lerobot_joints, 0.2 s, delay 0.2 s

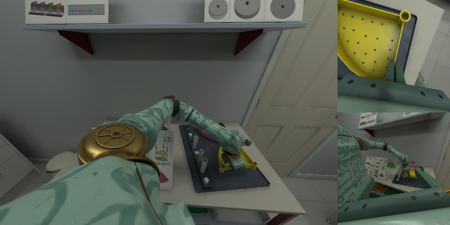R joints 14 46 1 125 -76 81 -85, 344 -162 383, 1 100 -7, 99 0 17, 110. L joints 81 51 -102 99 81 -63 56, 511 256 103, 33 -10 -94, -32 -95 -1, 2. Torso joints 430. Base. Head 66 32. Camera 75 82 639, 35 77 -53, 91 -41 0
{"right_j1.pos": 14.0, "right_j2.pos": 46.3, "right_j3.pos": 0.8, "right_j4.pos": 124.5, "right_j5.pos": -75.9, "right_j6.pos": 80.6, "right_j7.pos": -84.6, "right_grip.pos": 100, "left_j1.pos": 80.5, "left_j2.pos": 51.1, "left_j3.pos": -102.2, "left_j4.pos": 99.2, "left_j5.pos": 81.0, "left_j6.pos": -62.9, "left_j7.pos": 55.9, "left_grip.pos": 2, "t1.pos": 429.5, "forward.pos": 0.0, "left.pos": 0.0, "turn_left.pos": 0.0, "pan.pos": 65.7, "tilt.pos": 32.0}

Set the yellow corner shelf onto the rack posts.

{"right_j1.pos": 14.0, "right_j2.pos": 46.3, "right_j3.pos": 0.8, "right_j4.pos": 124.6, "right_j5.pos": -75.9, "right_j6.pos": 80.6, "right_j7.pos": -84.5, "right_grip.pos": 100, "left_j1.pos": 88.3, "left_j2.pos": 59.8, "left_j3.pos": -100.6, "left_j4.pos": 108.1, "left_j5.pos": 87.8, "left_j6.pos": -74.0, "left_j7.pos": 67.3, "left_grip.pos": 0, "t1.pos": 429.5, "forward.pos": -0.1, "left.pos": 0.2, "turn_left.pos": 0.0, "pan.pos": 65.5, "tilt.pos": 32.0}
